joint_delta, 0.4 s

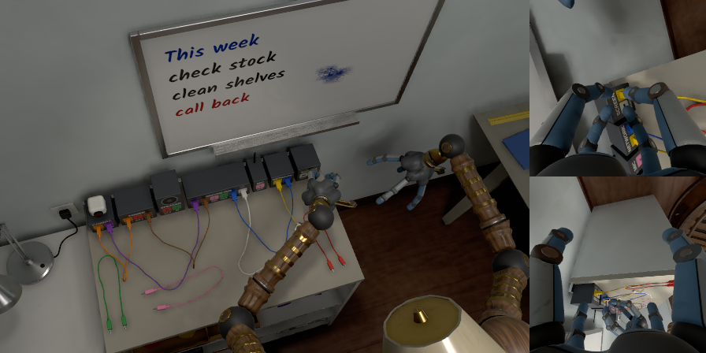R joints 61 57 -68 78 81 -91 -115, 744 -405 94, 9 49 -86, -59 73 36, 195, tips 0 -110 179, 109 0 179, 0 109 179, -109 0 179. L joints 14 42 -67 92 11 -63 81, 821 -160 102, 71 -35 -62, -71 -43 -56, 34, tips 0 27 179, 26 0 179, 0 -27 179, -28 -1 178. Torso joints 297. Base. Camera 67 357 1755, 44 -17 -88, -29 -96 4

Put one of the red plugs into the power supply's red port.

R500499499499499501499500t500500500m500500500r500500500 L591520441534694575302501t500500500m500499500r500500500 T501 B500500500
